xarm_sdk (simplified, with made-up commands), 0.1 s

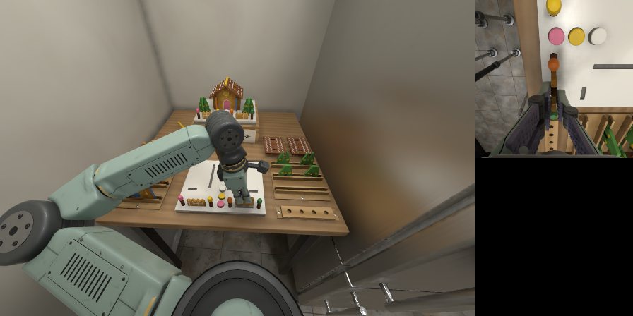R 517 -20 79, 0 -19 -98, 100 -5 0, 8. Base. Head 0 43. Camera 239 0 503, 73 0 -68, 0 -100 0
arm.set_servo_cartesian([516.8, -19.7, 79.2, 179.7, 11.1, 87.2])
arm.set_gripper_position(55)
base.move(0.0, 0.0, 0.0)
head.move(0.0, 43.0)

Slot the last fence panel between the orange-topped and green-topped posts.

arm.set_servo_cartesian([516.8, -19.9, 71.6, 179.7, 11.0, 87.3])
arm.set_gripper_position(56)
base.move(0.1, 0.0, 0.0)
